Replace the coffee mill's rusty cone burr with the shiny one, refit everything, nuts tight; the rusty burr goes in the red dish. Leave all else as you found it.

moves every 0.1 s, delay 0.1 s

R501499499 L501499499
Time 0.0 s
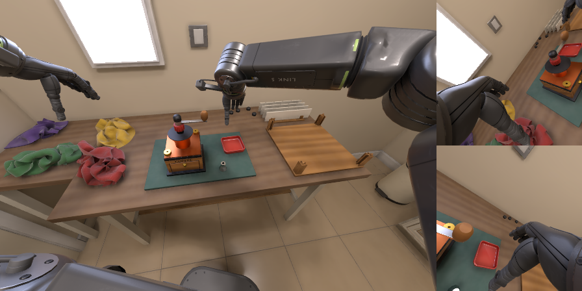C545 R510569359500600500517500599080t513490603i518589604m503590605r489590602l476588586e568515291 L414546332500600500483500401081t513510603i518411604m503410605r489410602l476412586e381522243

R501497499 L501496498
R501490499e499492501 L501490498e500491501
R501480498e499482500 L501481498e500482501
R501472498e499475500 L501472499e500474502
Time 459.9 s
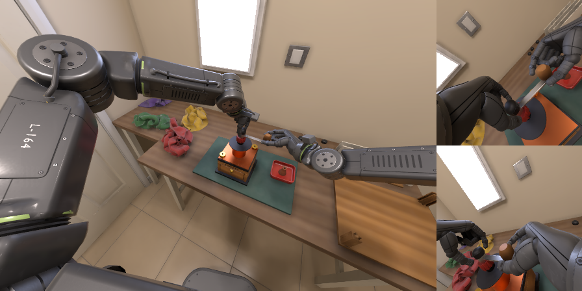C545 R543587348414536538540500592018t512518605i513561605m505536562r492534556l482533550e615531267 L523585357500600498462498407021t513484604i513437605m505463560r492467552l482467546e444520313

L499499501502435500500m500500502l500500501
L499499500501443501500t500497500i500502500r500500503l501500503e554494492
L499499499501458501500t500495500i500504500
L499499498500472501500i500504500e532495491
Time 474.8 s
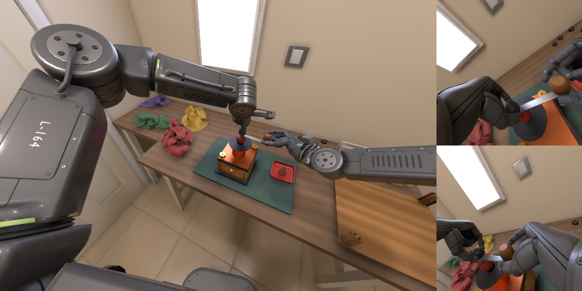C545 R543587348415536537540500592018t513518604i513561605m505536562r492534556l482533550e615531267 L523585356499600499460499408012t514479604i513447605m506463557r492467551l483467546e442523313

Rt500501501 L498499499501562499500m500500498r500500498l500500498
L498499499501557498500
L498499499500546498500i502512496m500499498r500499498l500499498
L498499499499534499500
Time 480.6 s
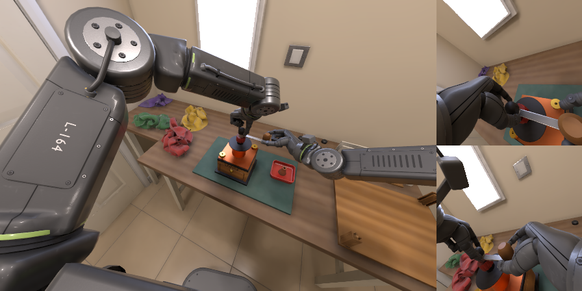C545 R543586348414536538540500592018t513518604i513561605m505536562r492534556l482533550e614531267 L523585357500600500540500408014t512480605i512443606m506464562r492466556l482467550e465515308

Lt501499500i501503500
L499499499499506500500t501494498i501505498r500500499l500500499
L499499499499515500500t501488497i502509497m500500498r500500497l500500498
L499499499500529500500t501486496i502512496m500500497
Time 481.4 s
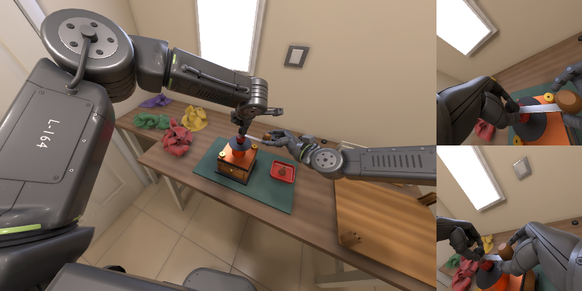C545 R543586348414536537540500592018t513518604i513561605m505536562r492534556l482533550e614531267 L523585357499600499488499401011t513478604i513445605m506464558r492466552l483467547e448519312

L498499498500566499500m500500497r500500498l500500498
L498499498500565499500
L498499499501561498500m500500498r500500498l500500498
Rt500501501 L498499499501552498500
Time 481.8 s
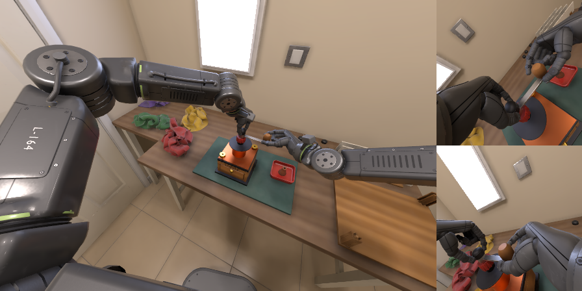C545 R543587348415536538540500592018t513518604i513561605m505536562r492534556l482533550e615531267 L523585356498600499422498437011t513478604i513445605m506464555r492466550l483467545e435531315

L498499499500541498500m500499498r499499498l500499499e498530507
L499499499500527499500
hold
hold
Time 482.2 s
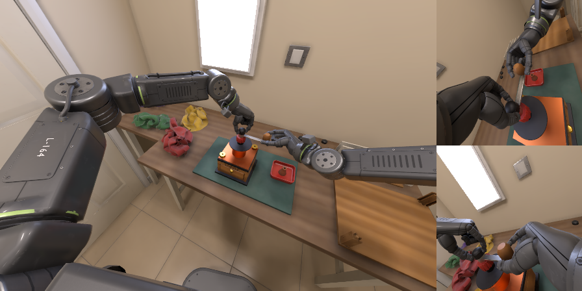C545 R543587348415536538540500592018t513518605i513561605m505536562r492534556l482533550e615531267 L523585356500600500403500478011t513478604i513445605m506463553r491465548l482466544e435538317

Rt499501499
Lr500499499l500499499
hold
Lt499491498i501509498
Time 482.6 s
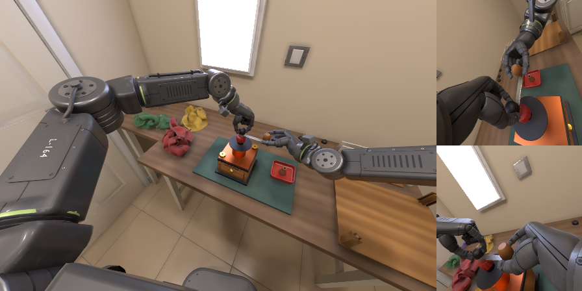C545 R543587348415536538540500592018t512518604i513561605m505536562r492534556l482533550e615531267 L523585356500600500402500480011t513478604i513445605m506463553r491465547l482465543e435539317

Lt500497499i500503499l500501501
L499499499500497500500t500501500i500499500r500501501
Rt501500500 L499499499500490500500t500501500i500499500
L499499499500479500500t500502500i501498500
L500499499500463500500t500502500i500498500
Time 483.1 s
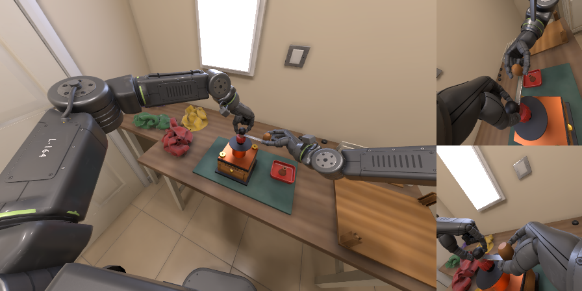C545 R543587348415536538540500592017t512518604i513561605m505536562r492534556l482533550e615531267 L523585356500600500404500473014t513480604i513443605m506463553r492465548l482466544e434537317

L500499499500448500500t500505500i500494500m500500501r500500501l501500501e512459490
L501499499500438500500m500501505r500501502
L500498500500433499500m500501507r500501505l500501504
L500498501501430499500e547470491
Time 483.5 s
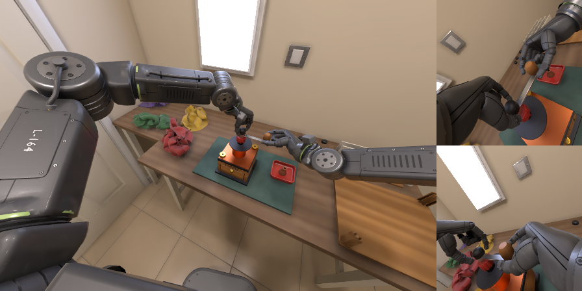C545 R543586348414536538540500592017t513518604i513561605m505536562r492534556l482533550e615531267 L523585356499600499436498423021t513484604i513438605m506464556r492466550l482466545e440523313

L500498501502431500500t499500500m499500505
L500499501502436501500r500500502l501500501
L499499500501443501500t499497500i499503500r500500502l501500502e553493492
L499499499501457500500t500495500i499505500
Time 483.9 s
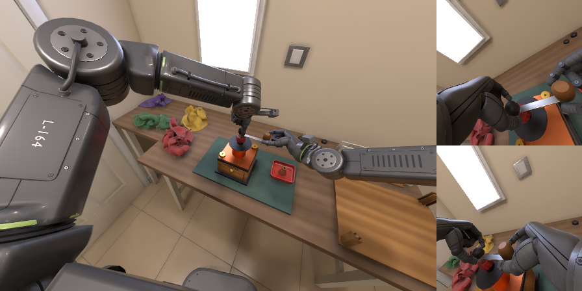C545 R543586348414536538540500592017t513518604i513561605m505536562r492534556l482533550e614531267 L523585357500600500509500400021t512484604i513437605m505464562r492467554l482467548e457518311

L499499498500472500500i499505500e532494491
L499499498500486500500t500496500i500506500
Lt500497500i500506500e513495494
Lt500501500i500506500
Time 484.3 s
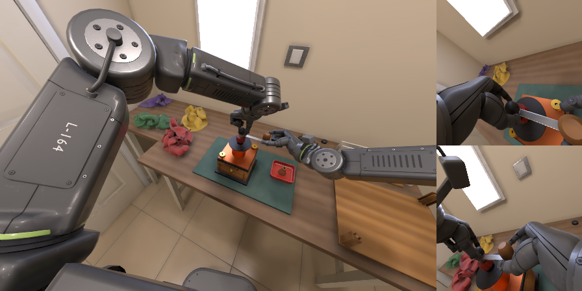C545 R543586348414536538540500592017t513518604i513561605m505536562r492534556l482533550e614531267 L523585357500600500541500409014t512480604i512443606m505464562r492467555l482467550e465515309

L499500499500502500500t500499500i500503499
L499500499500510500500t500494499i501507498m500500499r500500499
L499500499500520500500t501488498i502510497m500500498r500500498l500500498
L499499498500536500500t501487497i502511497m500500497r500500497e466504509
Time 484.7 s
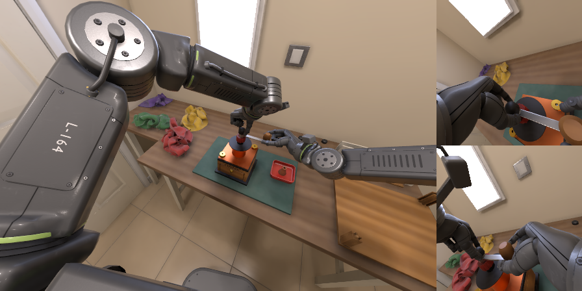C545 R543586348414536538540500592017t513518604i513561605m505536562r492534556l482533550e614531267 L523585357500600500535500406013t512480604i513445605m505464561r492467555l482467550e463514308

L498499498500549500500t501487497i502512497l501500498e449518516
L498499498500559500500t500489497i501511497m500500497r500500498l501499498
L498499498500563499500t500489497i502512496r500500498
L498499498500566499500t499488497i502513496m500500497r500500498l500500498
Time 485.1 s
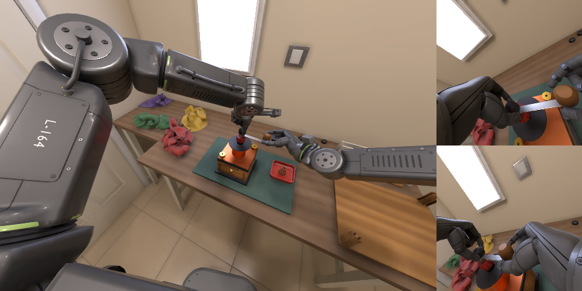C545 R543586348414536537540500592018t513518604i513561605m505536562r492534556l482533550e614531267 L523585357499600499479499402011t514478604i512445606m505464558r492467552l483467547e446520313

L498499498500566499500r500500498l500500498
L498499498501563499500m500500497r500500498
Rt499500500 L498499499501557498500
L498499500500546498500r500499498l500499499
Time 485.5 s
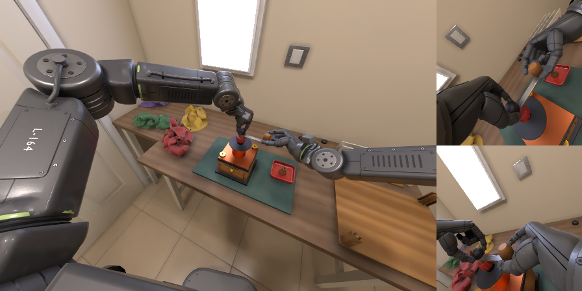C545 R543586348415536538540500592018t513518604i513561605m505536562r492534556l482533550e615531267 L523585356499600500417499444011t514478604i513445605m505464555r492467550l482467545e435532316

L499499499499534498500t499491498i502510498m500499499e502527507
L499499499499519499500t500497499i501503499m500499500r500500501l501500500
L499499498500506500500t500501500i500499500m500500501r500501501l500501501
L499499498500492500500t500501500
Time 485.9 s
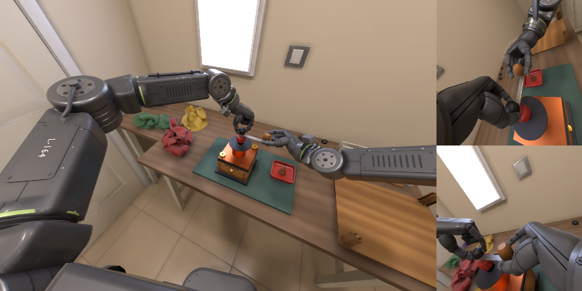C545 R543587348415536538540500592018t512518604i513561605m505536562r492534556l482533550e615531267 L523585356500600500402500478013t514479604i513444606m505463554r492466549l482466544e435539317

L499499499500480500500t500502500i500499500
L500500499500463500500t500502500i500498500e503470493
L500500500500448500500t500506500i500493500m500500501r500500501l500500501
Rt501500500 L501499499500438500500t499505500m500500504r500500503
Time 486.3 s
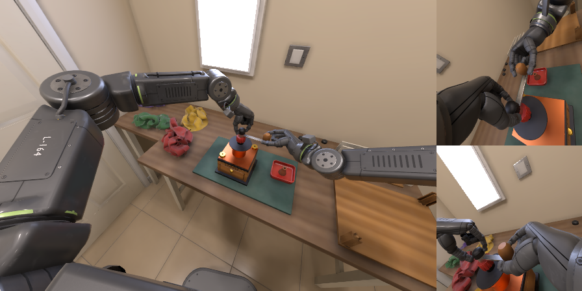C545 R543587348415536537540500592018t512518604i513561605m505536562r492534556l482533550e615531267 L523585356499600499412499452016t514481604i513442606m505463555r492467549l482467545e435530315

L501498500501433500500t499503500m500500505l501501502e537461489
L500498501501431500500i500499500m500500505l501501502
L500498502502431500500t499500500m500500504r500500502l501501502e554479492
L499498501502435500500
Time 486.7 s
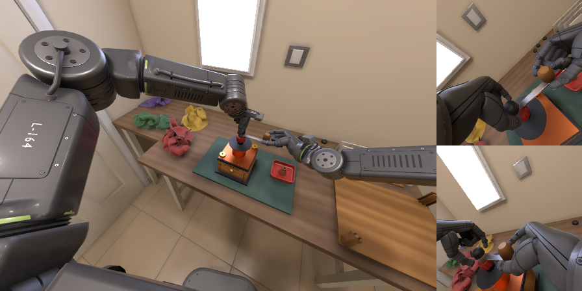C545 R543586348414536538540500592018t513518604i513561605m505536562r492534556l482533550e615531267 L523585357500600498472498404022t513485604i513436606m505464560r492467552l482468547e448519312

L499499500502443501500t499497500i500504500r500499503l500499503e553493492
L499499499501458501500t500495500i500506500
L499499498500472501500t500495500i500507500e532496492
L499499498500485500500t500496500i500507500e520495493
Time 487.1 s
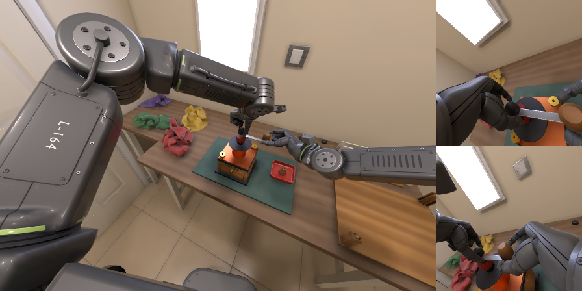C545 R543587348414536538540500592018t513518604i513561605m505536562r492534556l482533550e614531267 L523585357500600500533500406017t513482604i513441606m505464562r492466555l482467550e463517310

L498499498500494500500t500496500i500507500
L498499499t500499500i500507499e506496496
L499499499500502500500t500497499
L499500499500510500500t500491498i501509497m500500498r500500498l500500498
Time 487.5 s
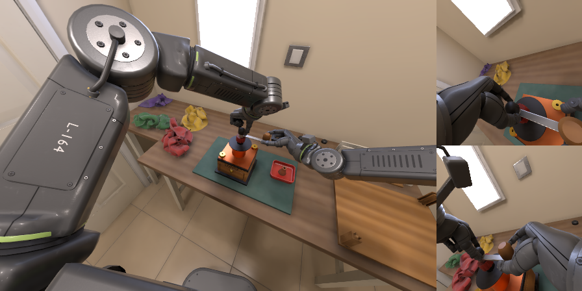C545 R543586348414536538540500592018t513518604i513561605m505536562r492534556l482533550e614531267 L523585357500600500541500409013t513481605i513446606m505464562r492466556l482467550e466515308

L499500498500521500500t501486497i502512496m500500497
L499499498500536500500t501487497r500500497e465505509
L499499498500549500500t501486497i502513496m500500497l501500498e449518516
L498499498500559500500t500487497r500500498
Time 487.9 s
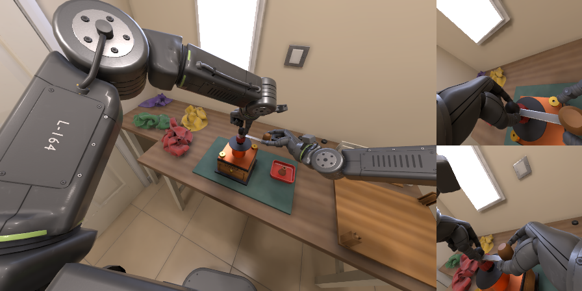C545 R543586348414536537540500592018t513517604i513561605m505536562r492534556l482533550e614531267 L523585357500600500514500401012t514479604i513446606m505464559r492466553l482467548e456516310

Rt500501500 L498500498500564499500m500500497r500500498l501500498
L498499498500566499500
L498499498500566499500t498487497m500500497r499500498l500500498
Rt499501500 L498499499500562499500
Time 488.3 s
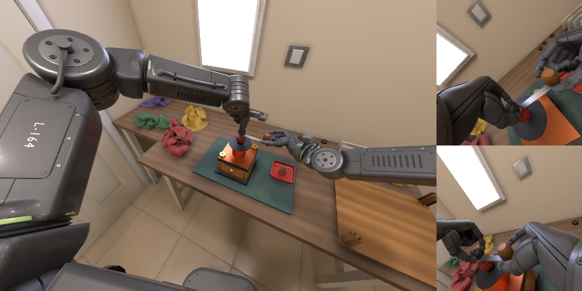C545 R543586348414536538540500592018t513518605i513561605m505536562r492534556l482533550e615531267 L523585356499600499443499418011t514479605i513446606m505463556r492466551l483467546e439525314

L498499499500557498500m500500498r500500498l500500498
L498499500500546498500
L498499499500535498500
L498500499500520499500m500499499r500499499l500499499
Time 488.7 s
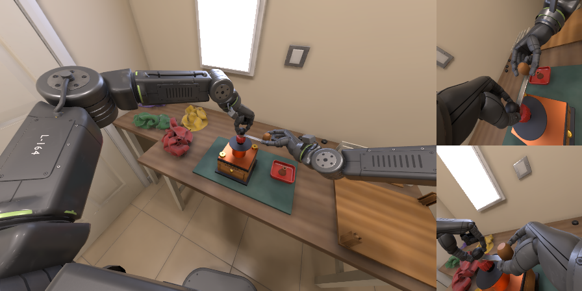C545 R543586348415536538540500592018t512518605i513561605m505536562r492534556l482533550e615531267 L523585356499600500405499468011t514479605i513446606m505463554r492466549l482467544e434538317

Rt500501500 L499500498500510499500t498489497i502512496
Lt497493498i501508498e503501501
L499499499t497495498i501507498m500500501r499499500l500499500
Lm500500502l500500501
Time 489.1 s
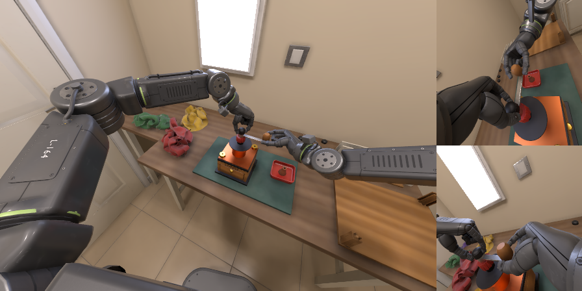C545 R543586348415536538540500592018t512518605i513561605m505536562r492534556l482533550e615531267 L523585356500600500402500481012t513479604i513446606m505462553r492465548l482466543e435539317

Lr500500501
Lm500500502l500500501
Rt501501500 L499499499500499500500t500497500i501504499m500500501
L499499499500498500500t500500501i500500501m500500499r500500499l500500499
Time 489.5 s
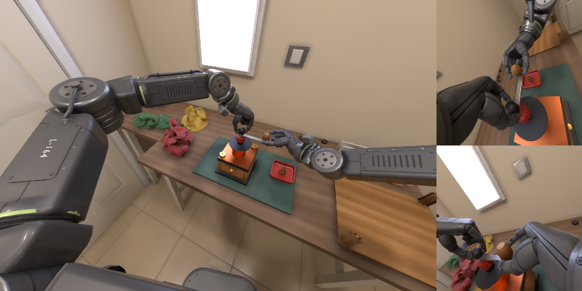C545 R543586348415536538540500592018t512518605i513561605m505536562r492534556l482533550e615531267 L523585356500600500402500480013t513480604i513445606m505463555r492465549l482466545e435539317

L499499499500493500500t500501500i500499500l500500499
L500500499500485500500t500502500i500499500
L500500499500471500500t500502499i500498499
Rt500499500 L500500499500455501500t500503500i500497500e507463491
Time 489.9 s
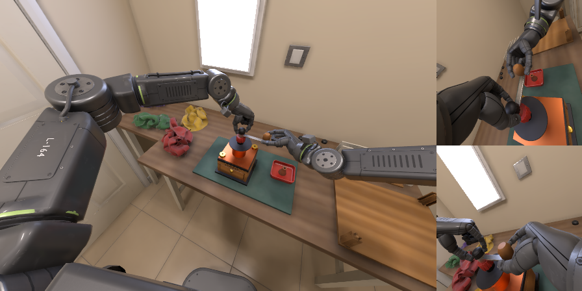C545 R543586348414536538540500592017t513519605i513561605m505536562r492534556l482533550e615531267 L523585356500600500407500464016t513482604i513444606m505463554r492465548l482466544e434536316

L500499499500442500500t500505500i500492500m500501502r500500502l501501502
L500498499500435500500t500503500i500494499m500500505r500500503l501502503
L501498500501431499500t500501500i500496499m500500505r500501503l500501504e543465490
L500498501501430500500i500499500m500500505r500502503
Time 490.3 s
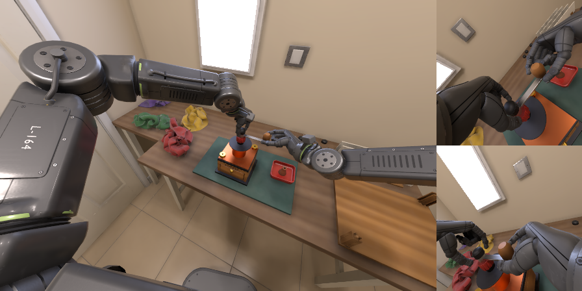C545 R543586348414536538540500592018t513518605i513561605m505536562r492534556l482533550e615531267 L523585356500600498453498412022t513485604i513437605m505463558r492466551l482467547e442522313

L500498501502433500500m500500504r500501503l500500502e556483492
L499499501501439501500r500500502
L499499500501450501500t500495500i500505500r500499503l501500502e548495492
L499499498501465501500i500506500
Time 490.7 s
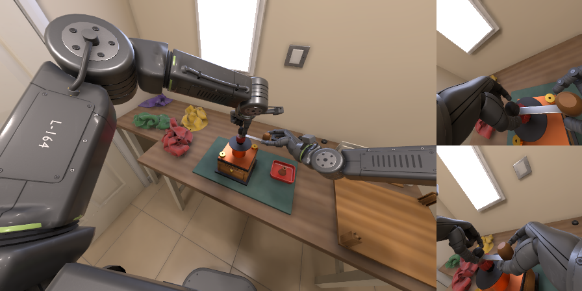C545 R543587348414536538540500592018t513518605i513561605m505536562r492534556l482533550e614531267 L523585357500600499524499403021t513484604i513437606m505463562r492467554l482467549e459517311

L499499498501479500500i500506500l500500501e526494492
Lt500497500i500506500
L498499499500497500500t500497500i500506500e509495495
Lt500501500i500506500
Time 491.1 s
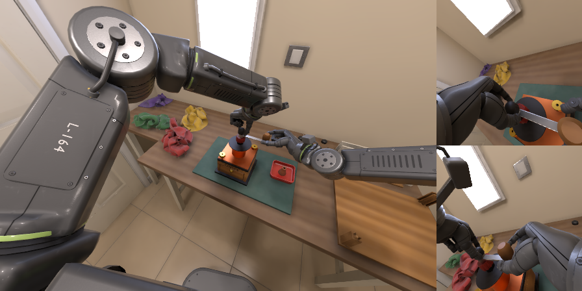C545 R543587348414536538540500592018t513518605i513561605m505536562r492534556l482533550e614531267 L523585357500600500541500409014t513480604i513444606m505463562r492466556l482467550e465515308

L499500499500506500500t500497500i501505499
L499500498500515500500t500492498i501508497m500500498r500500498l500499499
L499500498500528500500t501488497i502510496m500500497l501500498
L499500498499543500500t501488497r500500497l501500498e457512513
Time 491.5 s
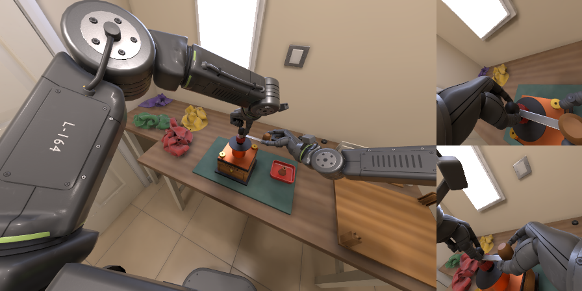C545 R543587348414536537540500592018t513517605i513561605m505536562r492534556l482533550e614531267 L523585357500600500527500404012t513479604i513446605m506463560r492466554l482467549e462514308

L499499498499554500500t500488497i502512497m500500497l501500498e444523517
Rt500501500 L498499498500562500500r500500498l500500498
L498499498500565499500t499488497m500500497r500500498l500500498
L498499498500566499500i502513496r500500498l500500498
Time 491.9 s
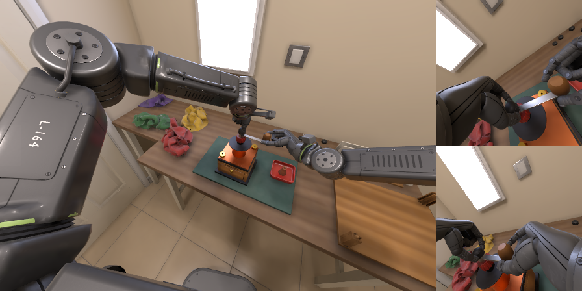C545 R543586348414536537540500592019t513517605i513561605m505536562r492534556l482533550e615531267 L523585356499600499460499408012t514479604i513446606m506463557r492466552l482467546e444521313

L498499498500564498500m500500497r500500498e465535509
L498499499501561498500
L498499500501552498500m500500498r500500498l500499498
L498499499500541498500
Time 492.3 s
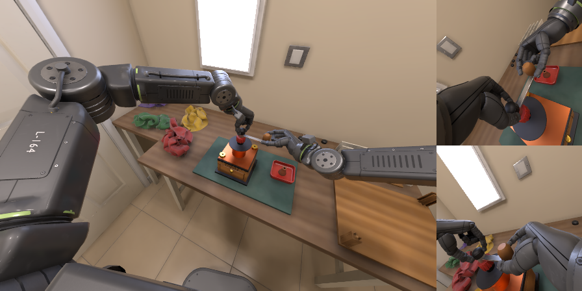C545 R543587348415536538540500592018t513517605i513561605m505536562r492534556l482533550e615531267 L523585356499600500410499457012t514479604i513446606m506463554r492466549l482467545e435534316

Rt500502499 L498499499500527499500t500494499i501507498l500500499
L499499499500513499500t499500500i500501500m500500501r500500501l500500501
L499499499500499500500t500501500i500499500
L499499499500486500500t499502500i500499500l500500501e501489498
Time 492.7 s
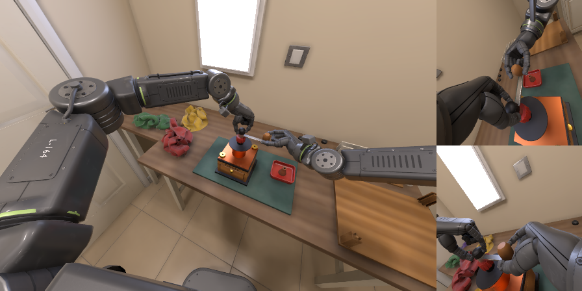C545 R543587348415536538540500592017t513519604i513561605m505536562r492534556l482533550e615531267 L523585356500600500403500478014t514480604i513444606m506463555r492466549l482466544e434539317

Rt500499500 L499500499500471500500t500502500i500498500
L500500499500455500500t500503500i500498500
Rt500499501 L500499499500442500500t500505500i500492500m500500503r500500502l500500501e519455489
L500498499500435500500t499503500i500494499m500500505r500501502
